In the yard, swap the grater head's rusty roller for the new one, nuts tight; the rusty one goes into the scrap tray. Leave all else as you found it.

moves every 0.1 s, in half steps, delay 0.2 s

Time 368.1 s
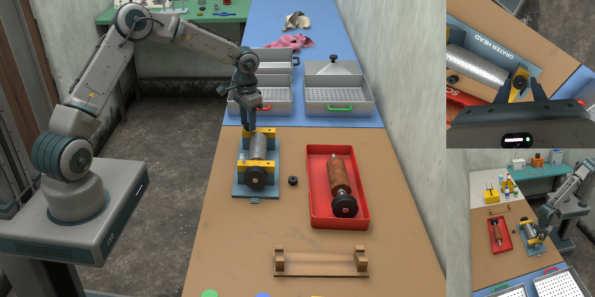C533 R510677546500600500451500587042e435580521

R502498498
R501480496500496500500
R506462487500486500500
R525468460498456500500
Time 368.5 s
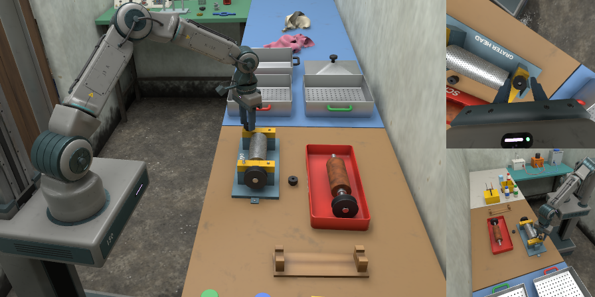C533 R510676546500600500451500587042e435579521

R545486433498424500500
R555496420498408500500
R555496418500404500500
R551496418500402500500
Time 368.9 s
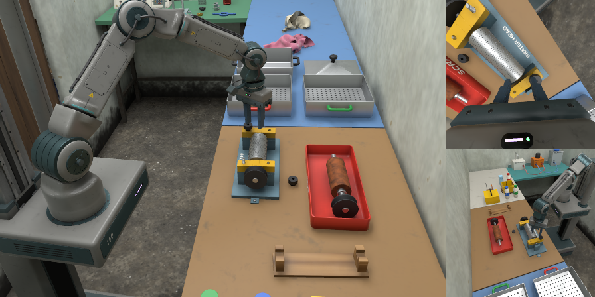C533 R517671536500600500420500561042e439576515

R553498418498402500500
R555498418498404500500
R553498418498404500500
R550502422498404500500
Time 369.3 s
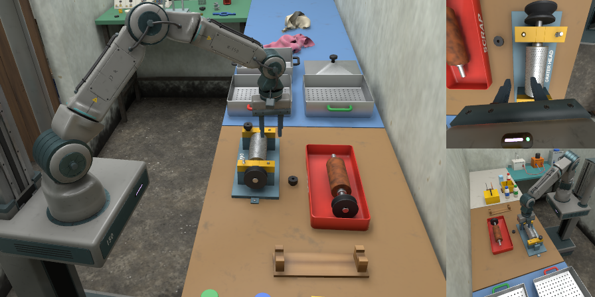C533 R529670518500600500400500492042e450574502

R545512431498404500500
R535530447498404500500
R525548460500404500500
R515568478500404500500
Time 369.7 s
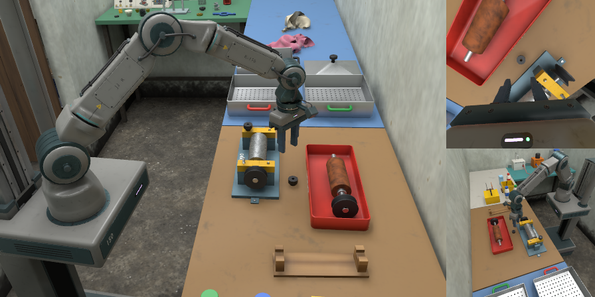C533 R539672503500600500431500428042e459576489

R507578489498410500500
R502570498498428500500
R500548500500450500500
R500524498500474500500
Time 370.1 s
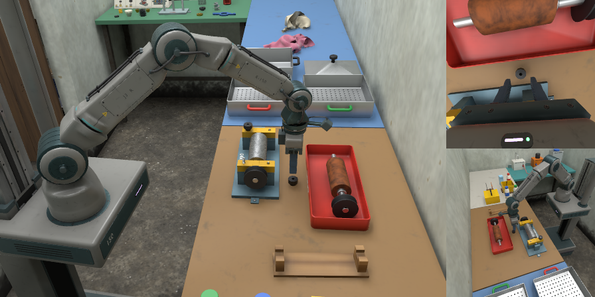C533 R542687498500600500492500400042e468582482

hold
R500500502500498498500
hold
hold
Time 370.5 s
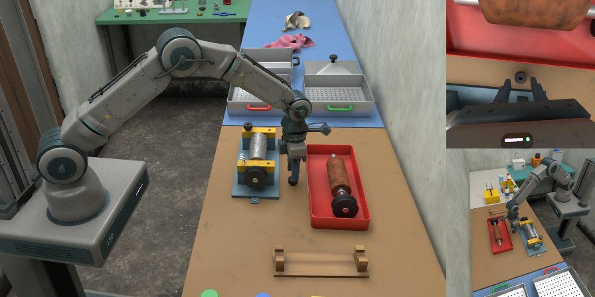C533 R542692498500600500509500400042e470585481

R500514498500502500500
R500528498500504500500
R500532500
R500524500
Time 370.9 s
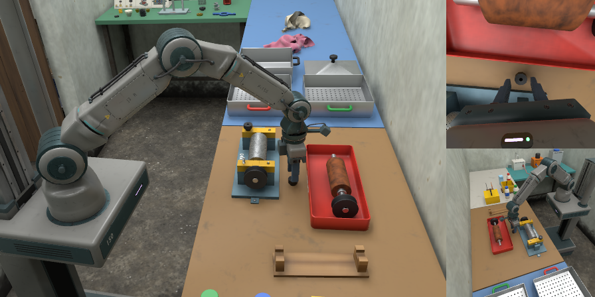C533 R542694498500600500509500400042e471585481

R500514500
hold
hold
hold
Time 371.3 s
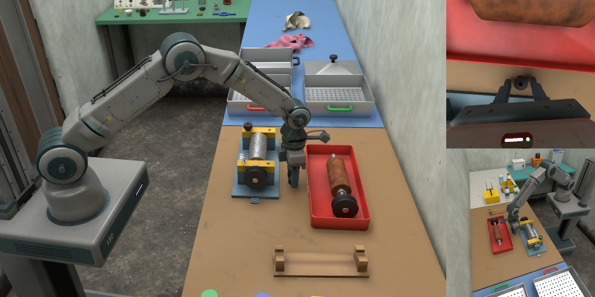C533 R542698498500600500508500400042e472588481

hold
R500500500500500500460
R500500500500500500460
R500500500500500500467
hold
R498496498500498500500
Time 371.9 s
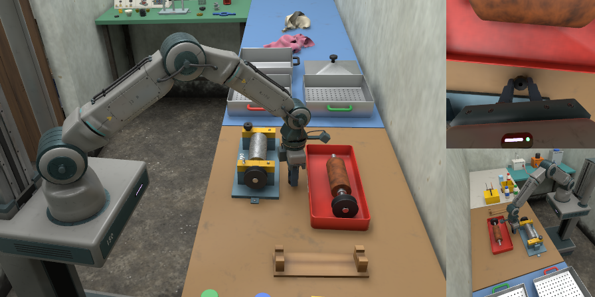C533 R542698498500600500508500400028e472588481

R498478498500490500500
R500458500500476500500
R500446500500446502500
R500444498498418502500
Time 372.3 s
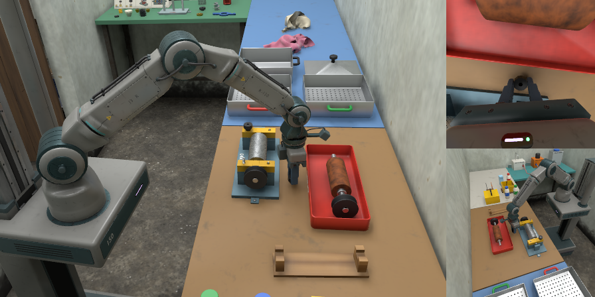C533 R542695498501600500514500401027e472587481

R500444498498404500500
R498446500500402500500
R494450501500402500500
R490454499500402500500
